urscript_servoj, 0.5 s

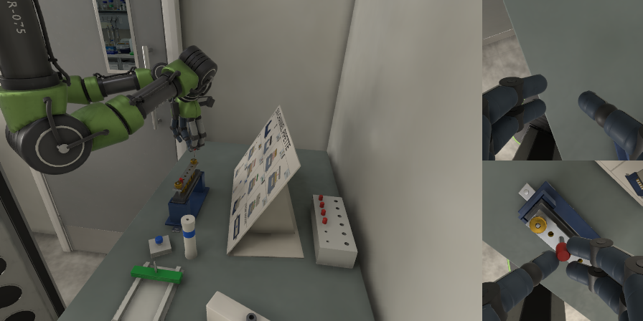R joints -13 -9 118 37 -100 107, 389 -91 192, 3 -6 -100, 9 -99 6, 5, tips 0 -12 145, 12 12 146, -12 10 146. L joints -13 -6 103 26 -71 118, 464 110 120, 11 13 -99, 37 -93 -8, 26, tips 0 22 145, 12 -21 147, -12 -21 147. Torso joints 826. Base. Camera 68 -754 533, 53 70 -47, 80 -60 2
servoj([-0.2317, -0.1496, 2.0610, 0.6376, -1.7450, 1.8714]) # right
rq_move(244) # right
set_thumb([0.000, -0.012, 0.145]) # right
set_index([0.012, 0.012, 0.146]) # right
set_middle([-0.012, 0.010, 0.146]) # right
servoj([-0.2193, -0.1091, 1.8043, 0.4546, -1.2466, 2.0665]) # left
rq_move(202) # left
set_thumb([0.000, 0.022, 0.145]) # left
set_index([0.012, -0.021, 0.147]) # left
set_middle([-0.012, -0.021, 0.147]) # left
set_torso([0.826])
set_base([0.000, 0.000, 0.0000])

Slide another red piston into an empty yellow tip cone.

servoj([-0.2645, -0.1678, 1.9899, 0.6380, -1.6669, 1.8446]) # right
rq_move(249) # right
set_thumb([0.000, -0.011, 0.144]) # right
set_index([0.012, 0.010, 0.146]) # right
set_middle([-0.012, -0.022, 0.147]) # left
